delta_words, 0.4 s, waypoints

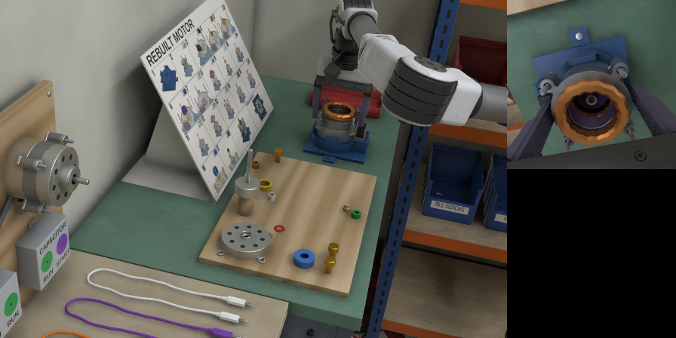R 235 664 1314, 0 100 0, -97 0 26, 89. Camera 737, 4 53 85, 100 -8 0

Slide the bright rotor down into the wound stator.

R up 8 open 8
